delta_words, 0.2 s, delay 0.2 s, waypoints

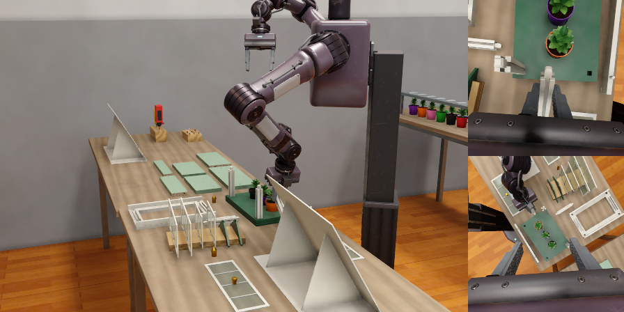R 90 189 1960, -4 94 -33, -99 0 14, 74. L 151 624 1796, -13 93 34, 94 0 35, 19. Base. Camera 732, 0 26 97, 100 1 0

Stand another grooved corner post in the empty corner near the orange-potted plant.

R away 1 tipaway 0 L left 3 up 26 away 27 tipaway 16 ccw 1 tipleft 6 close 19 B500500500
